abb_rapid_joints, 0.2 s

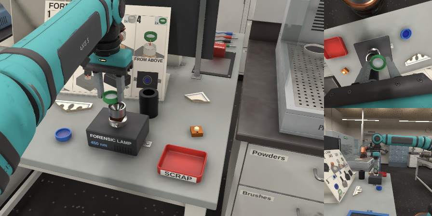R joints -29 2 87 0 91 7, 595 297 142, 0 -1 -100, -38 92 0, 43. Camera 156 -203 561, 65 50 -57, 62 -79 2
MoveAbsJ [-29.2,1.7,87.2,-0.3,91.2,6.8], vmax, fine, tool0;
g_MoveTo 43.1;

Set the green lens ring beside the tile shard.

MoveAbsJ [-33.6,3.3,86.3,-0.2,90.5,11.3], vmax, fine, tool0;
g_MoveTo 33.1;
